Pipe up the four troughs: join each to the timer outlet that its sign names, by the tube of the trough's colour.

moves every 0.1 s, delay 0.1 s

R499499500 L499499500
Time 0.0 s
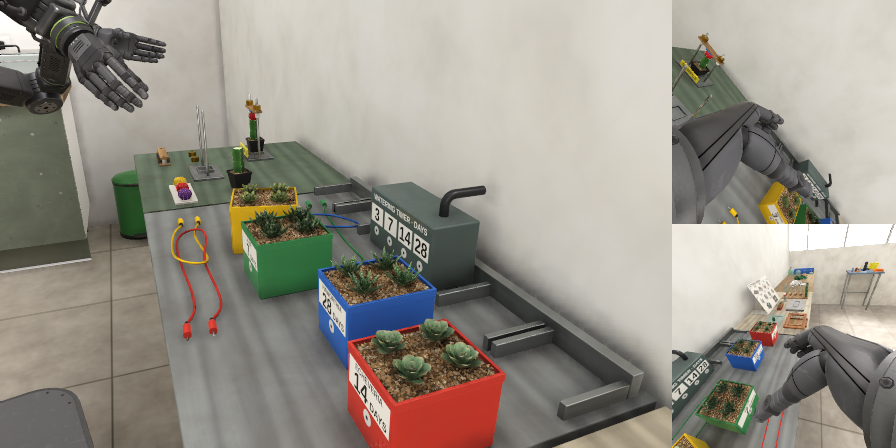C523 R425529457567572520528500404081t513490603i518589604m503590605r489590602l476588586e346471416 L388518574583504445448473419081t513510603i518411604m503411605r489410602l476412586e295555619

Lm500501500
Li498500500m500516499r500509501l500502501
Li497500500m500537488r500536496l502520506
Li496500500m501548468r502554473l505545497
Li497500500m502537463r502546457l506552474
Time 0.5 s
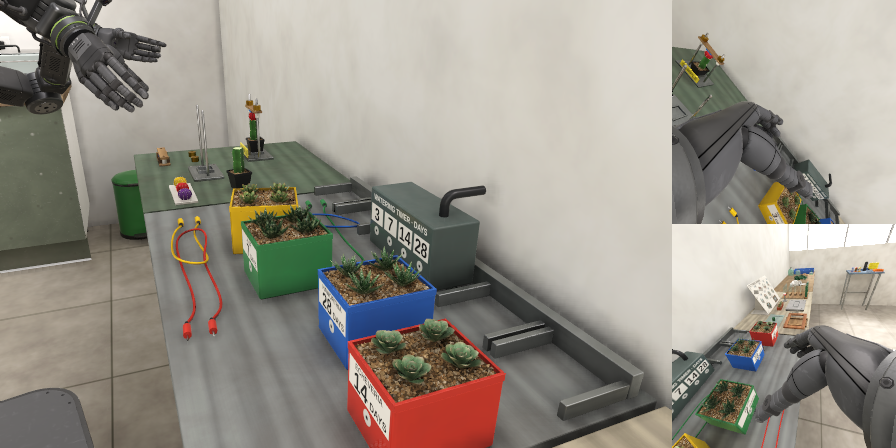C523 R425529457567572520528500404081t513490603i518589604m503590605r489590602l476588586e346471416 L389518574583504445448473419074t513510603i516411604m503437600r489432602l477423590e295555619

Li498500500m502517472r502522461l504535460
Lr501504479
Lm500502494l500501486
Lm500500496r500500498l501500498
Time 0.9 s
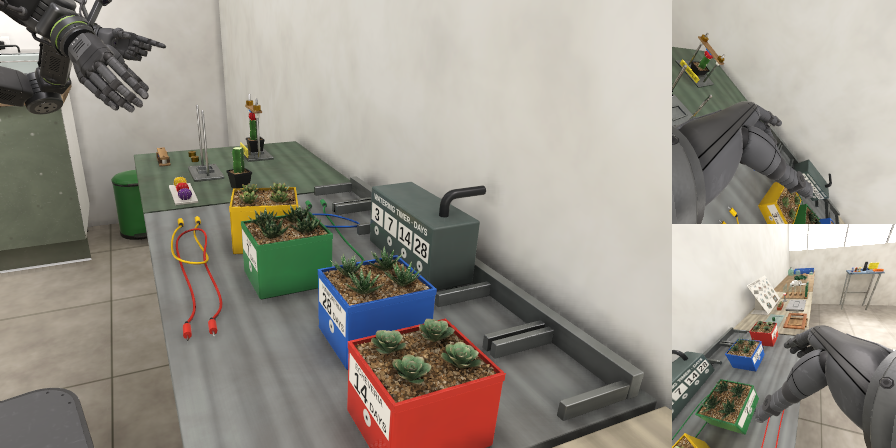C523 R425529457567572520528500404081t513490603i518589604m503590605r489590602l476588586e346471416 L389517574583504445448473419061t513511603i513411604m505463566r492467559l482468553e295555619

Rm500499500 Lr500499497l500499498
Ri498500500m500484499r500491501l500498501
Ri496500500m500463488r500464495l502480506 Lr500500498
Ri496500500m501452468r502446473l505455497 Lr500500499
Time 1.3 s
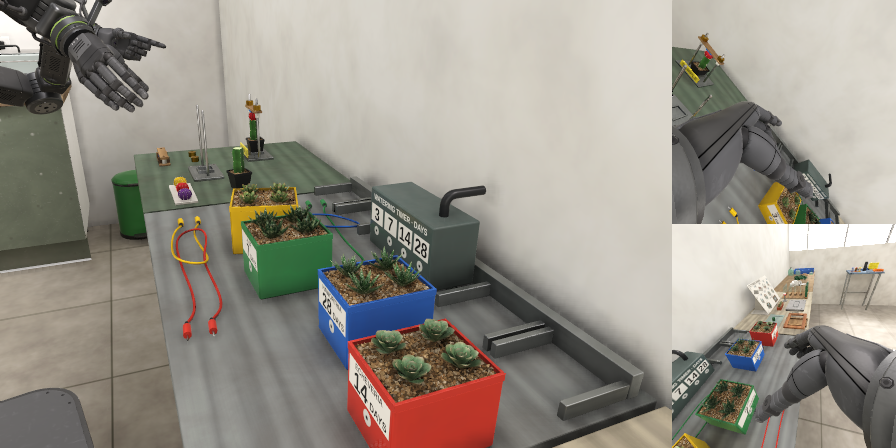C523 R425529457567572520528500404081t513490603i517589604m503581605r489585603l477586587e346471416 L389518574583504445448473419061t513511603i513411604m505463563r492466556l482467551e295555619

Ri497500500m502463463r502455456l506448474
Rm502483472l504465460
Rr501496480
Rm500498494l500499486
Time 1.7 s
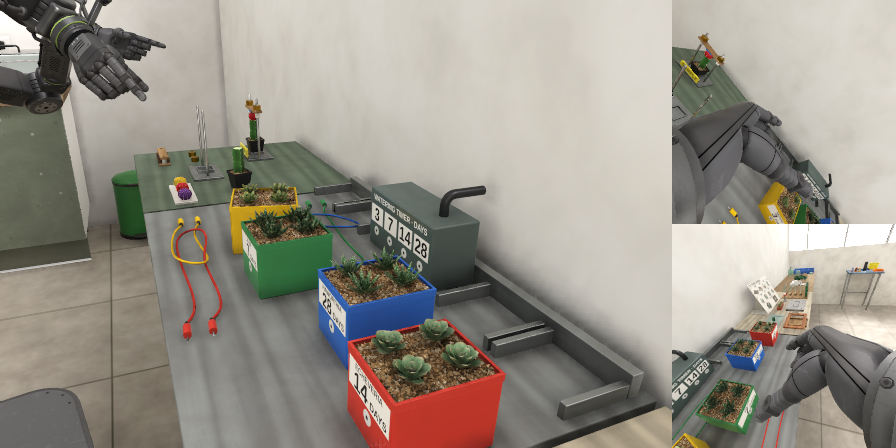C523 R425529457567572520528500404061t513490603i513589604m505537568r491533561l482532559e346471416 L389518574583504445448473419061t513511603i513411604m505463563r492466556l482467550e295555619

Rm500500496r500500498l501500498
R498497500r500501496l500501498 L498497500
R498490500r500501497e500491500 L498490500e500491500
R498480500e500482500 L498481500e501482500
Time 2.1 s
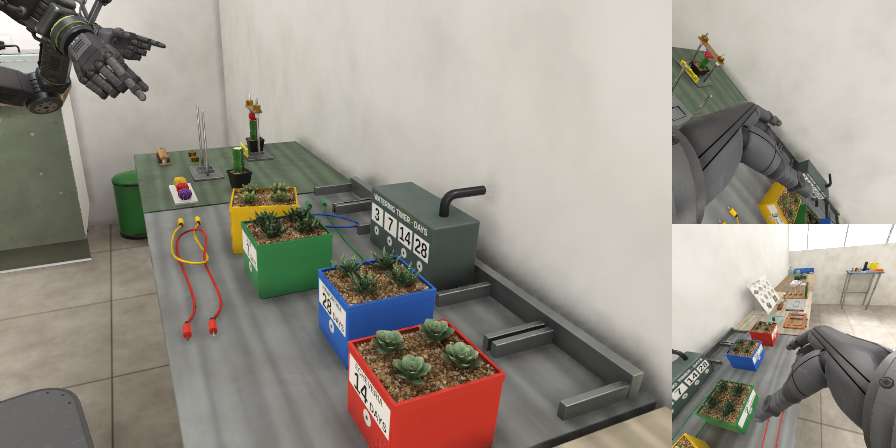C523 R425529457567572520528500404061t513489603i513589604m505537563r492534557l482532552e346471416 L389517574583504445448473419061t513511603i513411604m505463563r492466556l482467550e295555619

R499472499r500500499e500475500 L498472499e501474500
R499470499e500473500 L498470499e502472500
R499472499e501473501 L499472500e501473500
R499478500e504474501 L499479500e498477500
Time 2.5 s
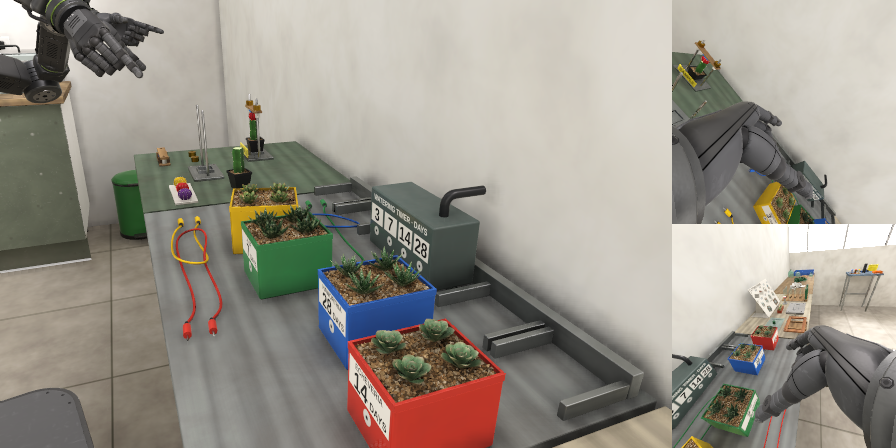C523 R425519457567572520528500404061t513489603i513589604m505537563r492534556l482533550e346464416 L388508574583504445448473419061t513511603i513411604m505463563r492466556l482467550e296547619

Re504483501 L499488500
hold
hold
hold
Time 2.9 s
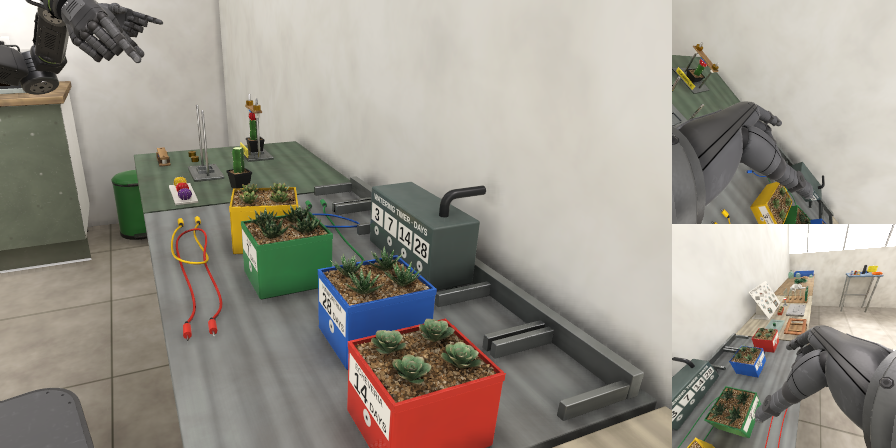C523 R425516457567572520529500404061t513489603i513589604m505537563r492534556l482533550e347457416 L388504574583504445448473419061t513511603i513411604m505463563r492466556l482467550e295541619

hold
R498499500
R498503502504500501500
R497513508512501504500e506506494
R496527518525502509500e512513488
R493540531540504515500e519522483
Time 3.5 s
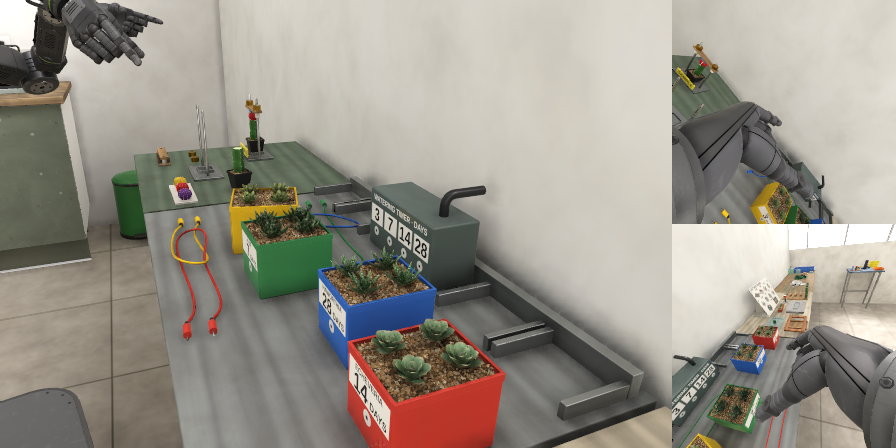C523 R425517458566572523528505404061t513489603i513589604m505537563r492534556l482533550e347458415 L388504574583504445448473419061t513511603i513411604m505463563r492466556l482467550e295541619

R489547547555507521500e525533476
R484546564569513528500e531545472
R481535579580519536500e536556472
R481518588588526545500e539567474
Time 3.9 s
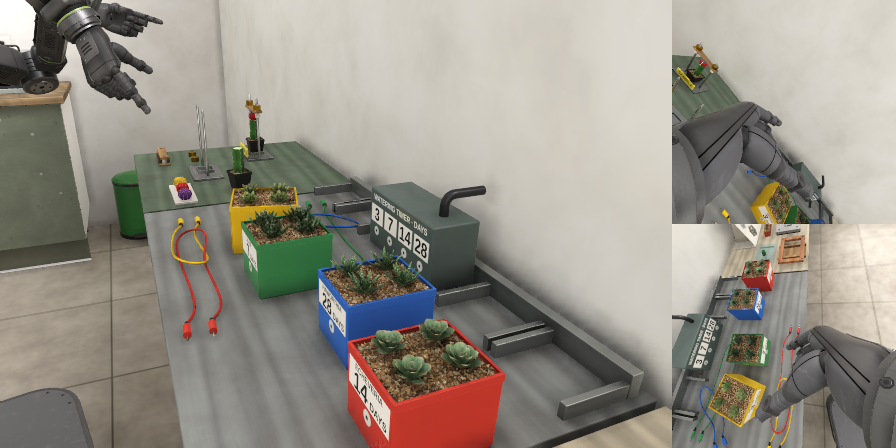C523 R422532474554561558513563423061t513489603i513589604m505537563r492534556l482533550e355468409 L388504574583504445448473419061t513511603i513411604m505463563r492466556l482467550e295541619

R487497589593533554500e540577479
R499480581593540564500e541586487
R514471566591543574500e539592496
R529476549585544583500
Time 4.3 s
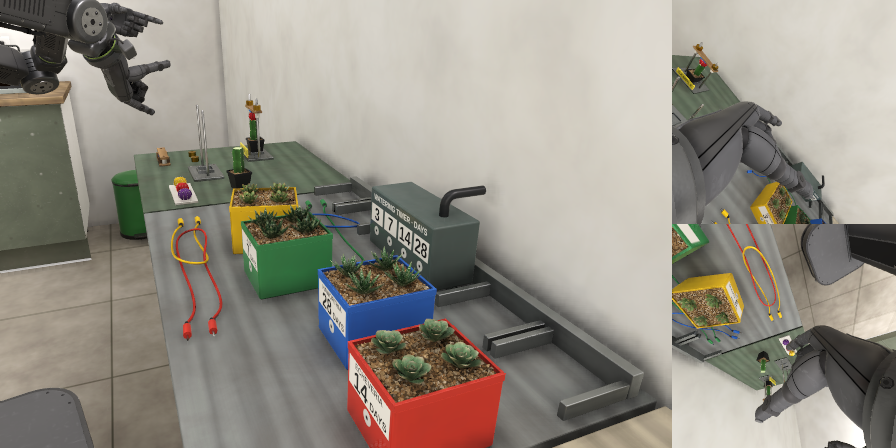C523 R417533505559514580449583523061t513489603i513589604m505537563r492534556l482533550e369492401 L389504574583504445448473419061t513511603i513411604m505463563r492466556l482467550e295541619

R541491535578543588500
R544514526568540591500
R538537524558536590500
R526555524547531585500
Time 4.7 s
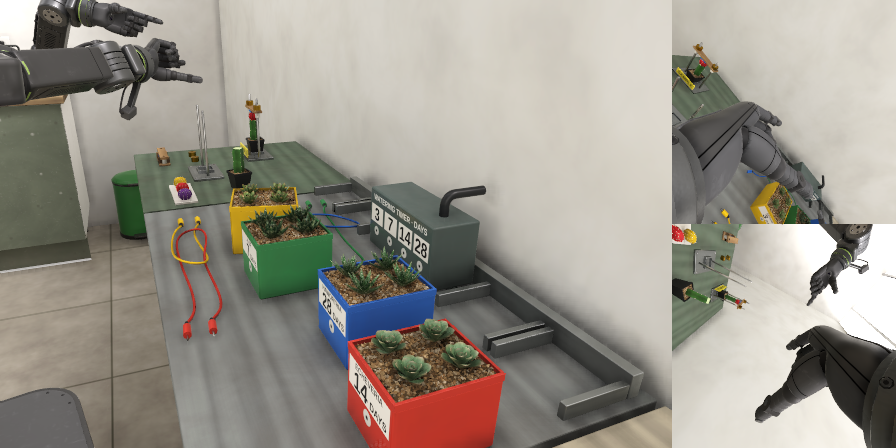C523 R430529518580525555456461581061t513489603i513589604m505537563r492534556l482533550e380523405 L389504574583504445448473419061t513511603i513411604m505463563r492466556l482467550e295541619

R510565526536526578500e510567541
R496564527527521568500e507553539
R486556526518516556500e505540534
R483543522511512542500e503529528
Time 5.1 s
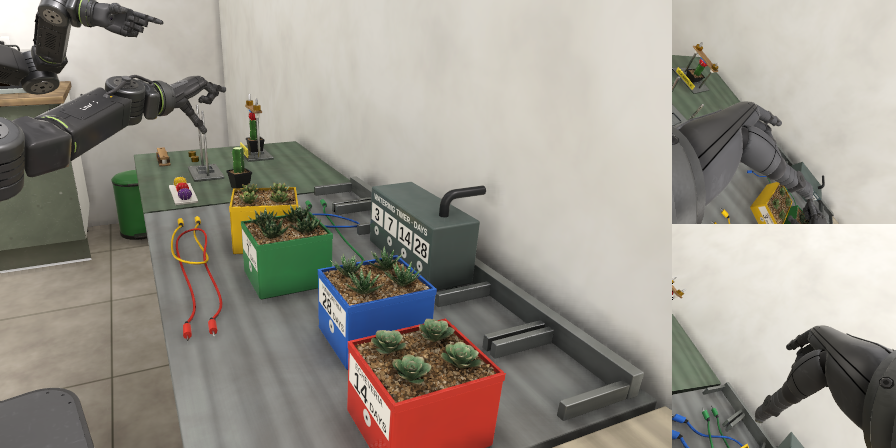C523 R436551527550567555544426551061t513489603i513589604m505537563r492534556l482533550e384547419 L389504574583504445448473419061t513511603i513411604m505463563r492466556l482467550e295541619

R485528515506507528500
R491514508
R496504502501501505500
R498500500
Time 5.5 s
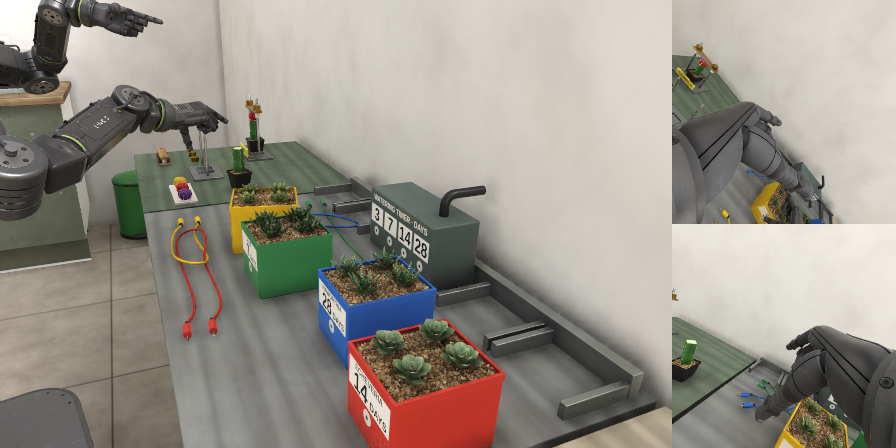C523 R430563533526577558576446537061t513489603i513589604m505537563r492534556l482533550e385555426 L388504574583504445448473419061t513511603i513411604m505463563r492466556l482467550e295541619

hold
hold
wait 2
R498498499
hold
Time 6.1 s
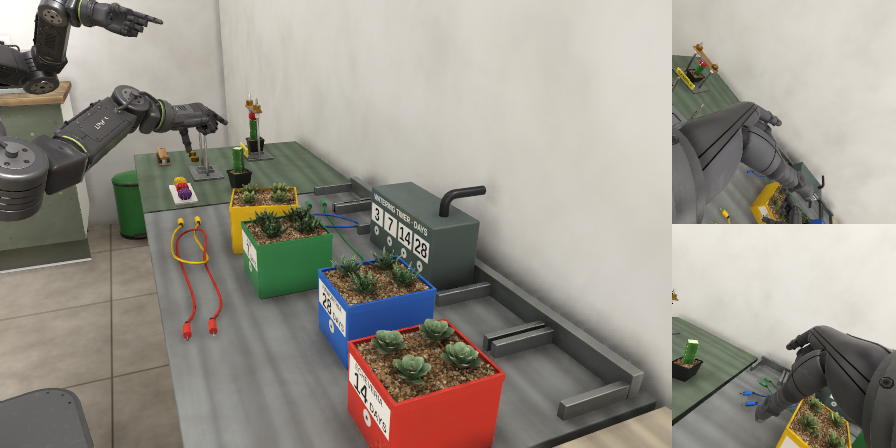C523 R430564533526577558576447537061t513489603i513589604m505537563r492534556l482533550e385555426 L388504574583504445448473419061t513511603i513411604m505463563r492466556l482467550e295541619

hold
hold
hold
B503496502
B509487506
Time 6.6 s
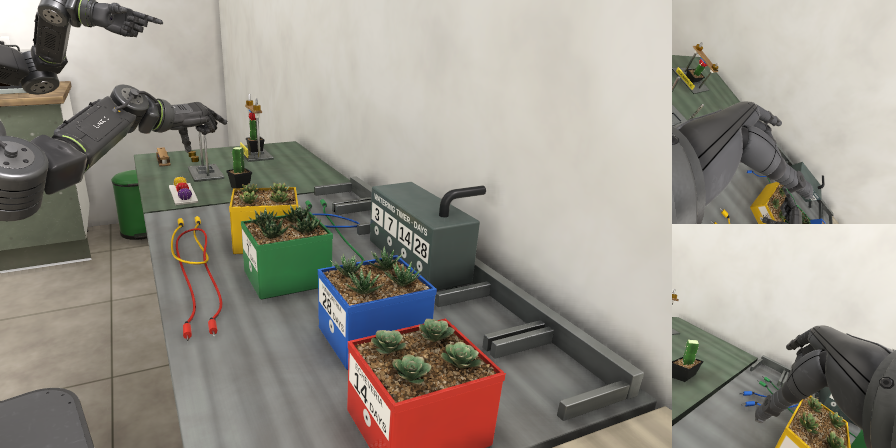C523 R430563533526577558576447537061t513489603i513589604m505537563r492534556l482533550e385555426 L388504574583504445448473419061t513511603i513411604m505463563r492466556l482467550e295541619

B517475511
B524464516
B530455520
B534450523
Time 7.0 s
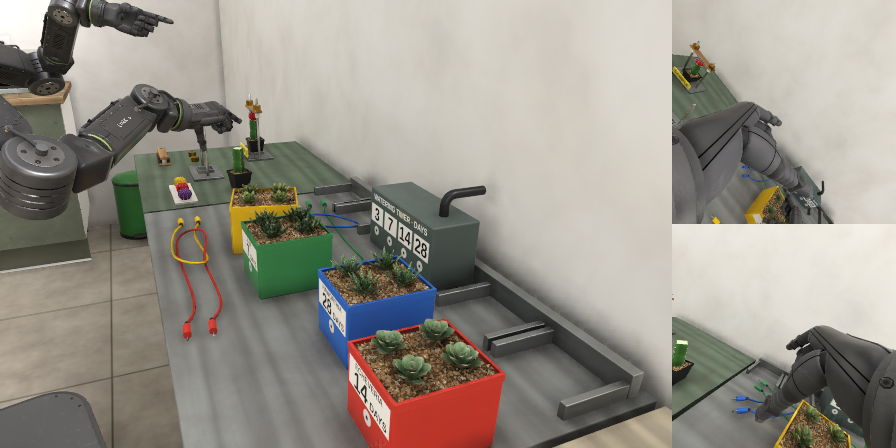C523 R441563534524577559575447540061t513489603i513589604m505537563r492534556l482533550e397555425 L398504573585504448451473417061t513511603i513411604m505463563r492466556l482467550e302541615

B537447524
R497498500500500500500 B537447524
B535449523
R498499500 B532454521
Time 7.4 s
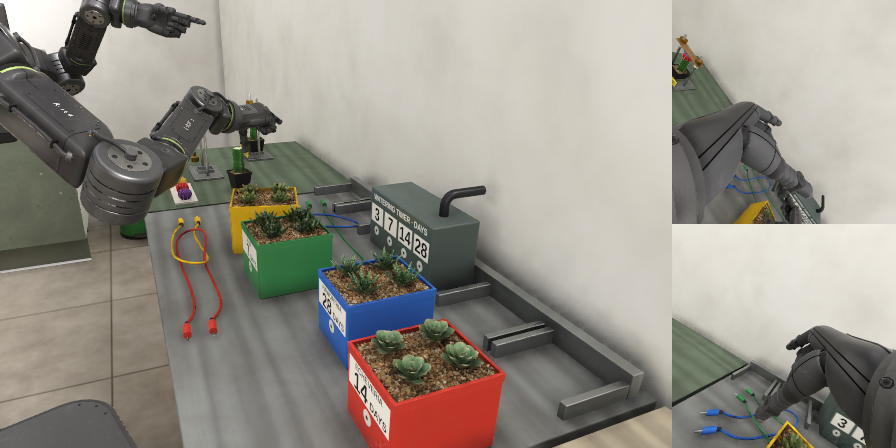C523 R463563535519577560572447545061t513489603i513589604m505537563r492534556l482533550e426555423 L418504571589504454457473414061t513511603i513411604m505463563r492466556l482467550e318541606

B527461517
B520471513
B512482509
hold
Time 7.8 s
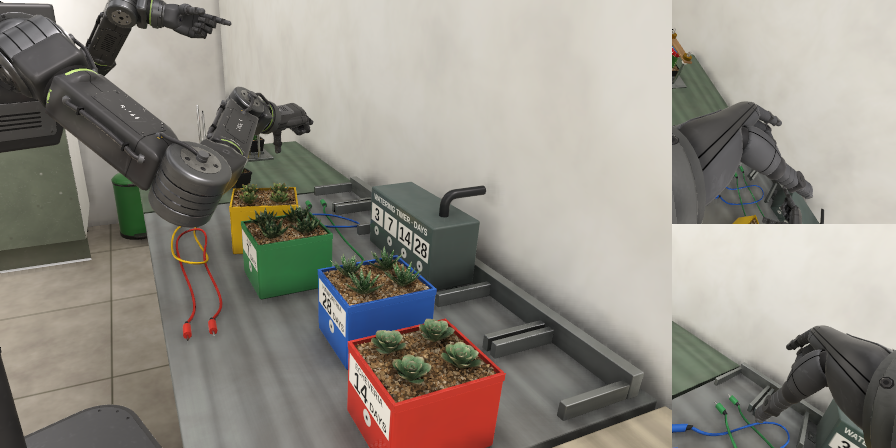C523 R479564536516577561570447548061t513489603i513589604m505537563r492534556l482533550e448555424 L432504570591504458461473412061t513511603i513411604m505463563r492466556l482467550e331541601

hold
hold
hold
hold
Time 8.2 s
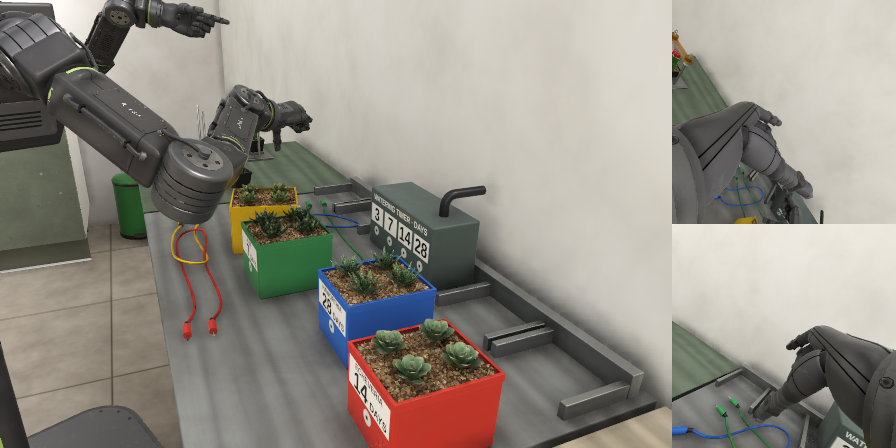C523 R478563537517577561569447549061t513489603i513589604m505537563r492534556l482533550e451555424 L430504571591504459461473412061t513511603i513411604m505463563r492466556l482467550e332541600

hold
hold
hold
hold
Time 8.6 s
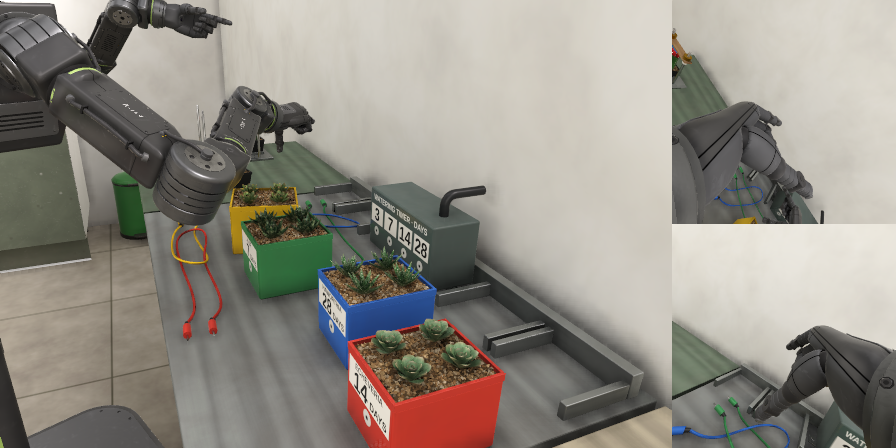C523 R479563537516577561570447548061t513489603i513589604m505537563r492534556l482533550e451555424 L432504570591504459461473412061t513511603i513411604m505463563r492466556l482467550e333541600

hold
hold
R500501500
R501507505498503503500t500506501i500495501
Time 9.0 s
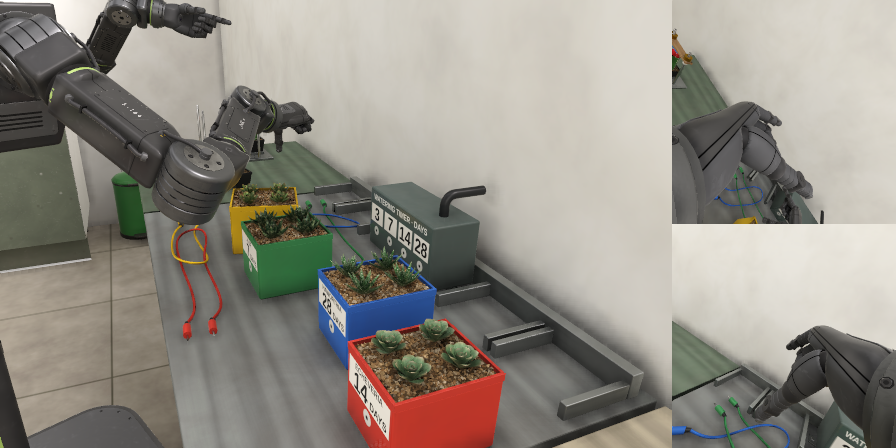C523 R479563537516577561570447548061t513489603i513589604m505537563r492534556l482533550e451555424 L432504570591504459461473412061t513511603i513411604m505463563r492466556l482467550e333541600

R502516511495505506500t500509500i500490498
R504526518493508510500t500511495i500488494
R506534523491510512500t500513489i500487488
R507538525491512514500t500512487i500489488
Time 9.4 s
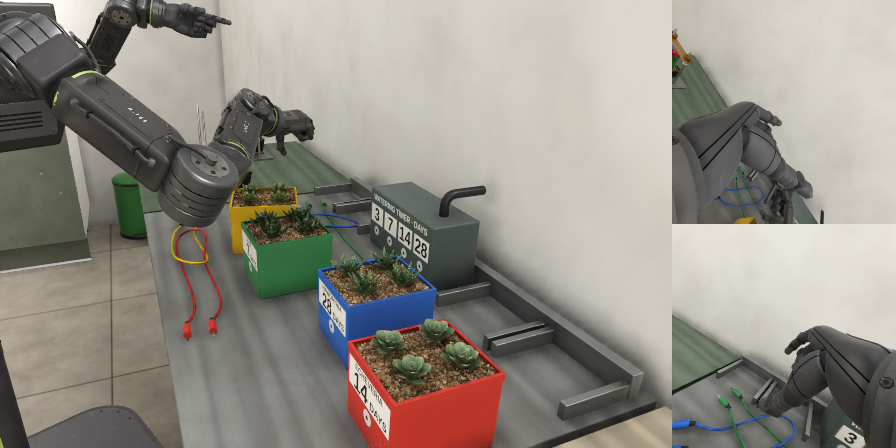C523 R480570541514582556577456547044t513500602i513576601m505537563r492534556l482533550e451558429 L432504570591504459461473412061t513511603i513411604m505463563r492466556l482467550e333541600

R508540526490512515500t500511491i500490493
R508540526491512515500t501511495i501490497
R508540526491512515500t501510498i501489500
R508541526492512516500t501510499i500495500e495507547
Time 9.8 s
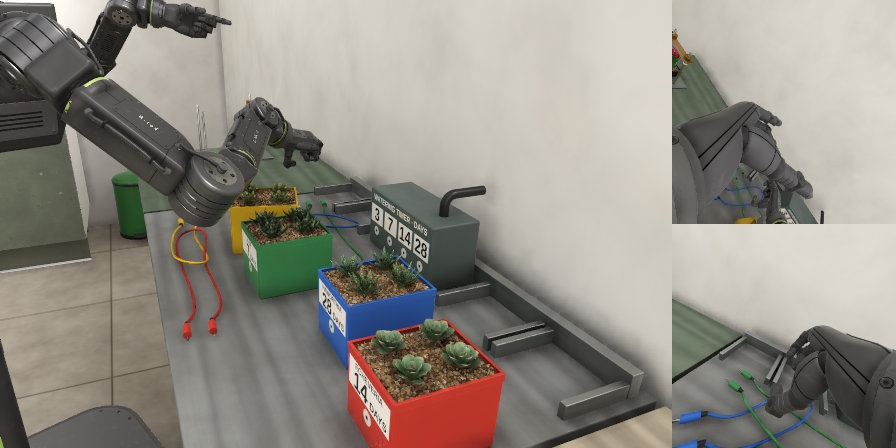C523 R483585550505590544589476539023t513514591i514563592m505537563r492534556l482533550e450565445 L432504570591504459461473412061t513511603i513411604m505463563r492466556l482467550e333541600

R507542525493512516500i501495500e494504546
R506541522494510513500t500499500i501497499m500500499l500500499
R505537518496508510500t500506497i502488494m500500497r500500498l500500498
R502529511497505506500t500498500i500499500m500499500r500499500l501500500
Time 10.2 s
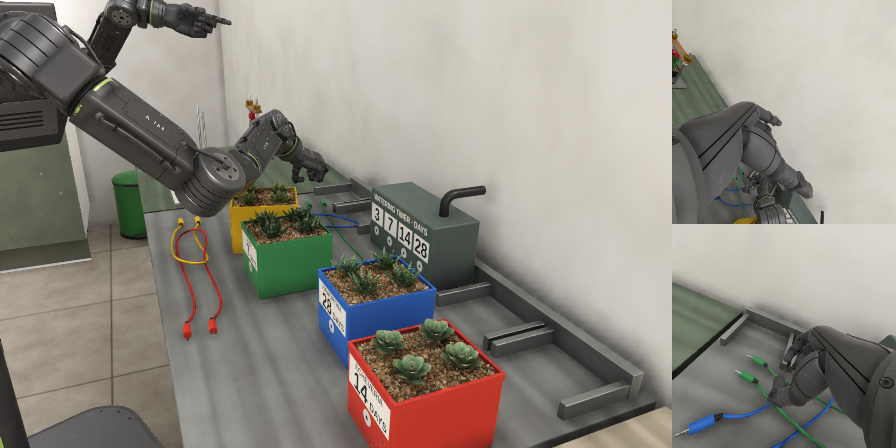C523 R485600558494593536596496528013t514521590i515556591m505537562r492534555l482533550e447567460 L432504571591504459461473412061t513511603i513411604m505463563r492466556l482467550e332541600

R500520506t500502500m500500501r500500501
R499511501t501507498i501496499m500499500r500500499l501500500
R500505500t500501501i499502501m500500501r500501500l500499500
hold
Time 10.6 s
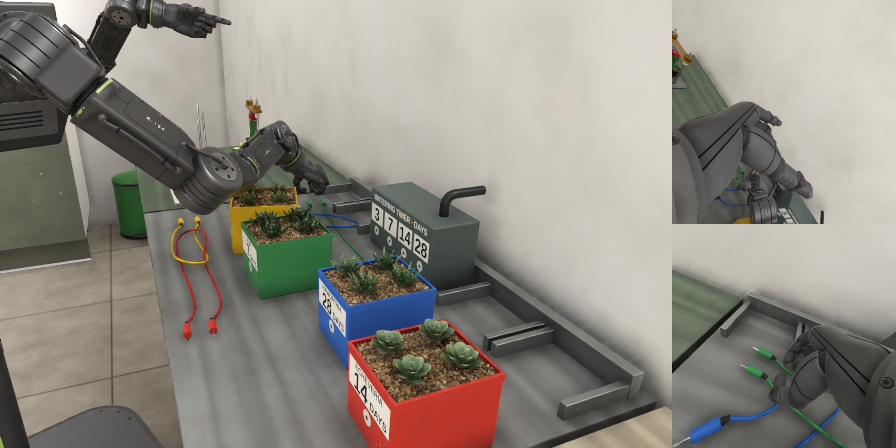C523 R486607561491593534597500525006t514526589i515552590m505536562r492534555l483533550e445568466 L431504571591504459461473412061t513511603i513411604m505463563r492466556l482467550e332541600

R500500500i499505502r500500501l500500501
hold
hold
hold
R498507502
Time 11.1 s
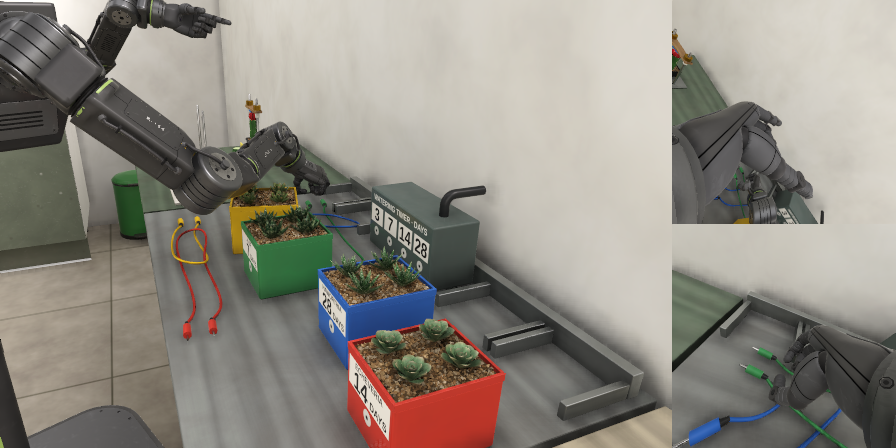C523 R486607561491593535597500525010t514523591i515556591m505536563r492534556l482533551e445569467 L432504571591504459461473412061t513511603i513411604m505463563r492466556l482467550e332541600

R497514506501499500500
R496521508
R497522508
R497520506500499500500
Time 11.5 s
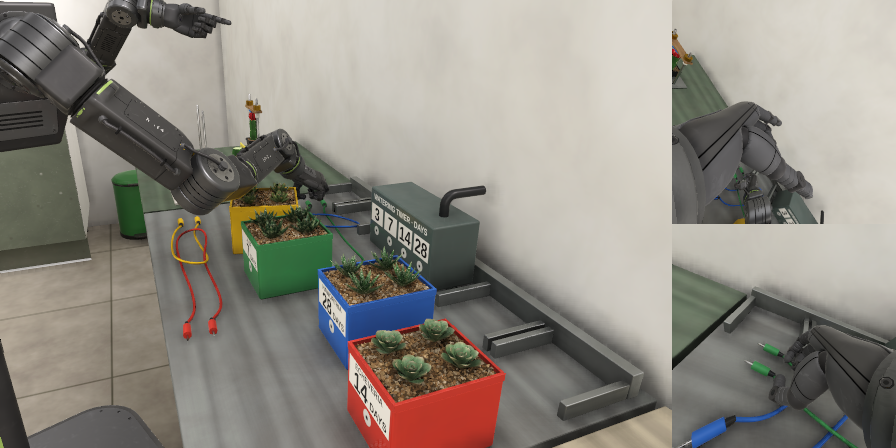C523 R485612563491593535597500525010t514523591i515556591m505536563r492534556l482533551e443570468 L432504571591504459461473412061t513511603i513411604m505463563r492466556l482467550e332541600

R498516504
R498511502
R498507501
hold
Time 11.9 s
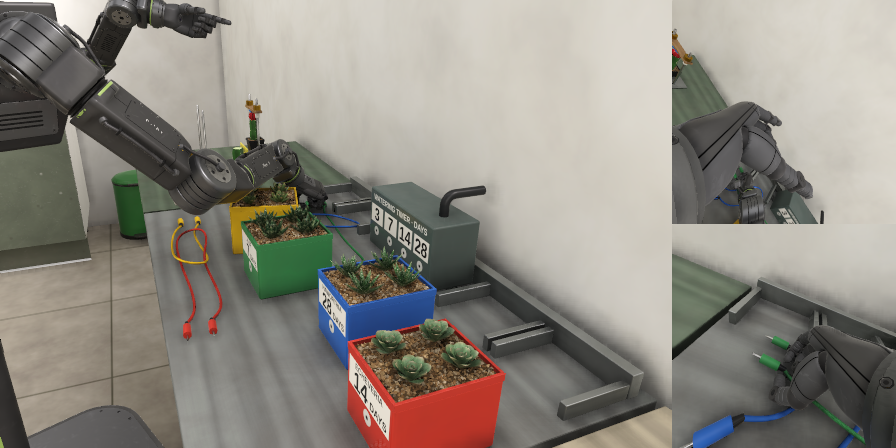C523 R485618565490593535597500526010t514523591i515556591m505536563r492534556l482533551e441571471 L432504571591504459461473412061t513511603i513411604m505463563r492466556l482467550e332541600

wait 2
R500499499t500503500i500497500
Rt500505500i500495500
hold
Ri501495500
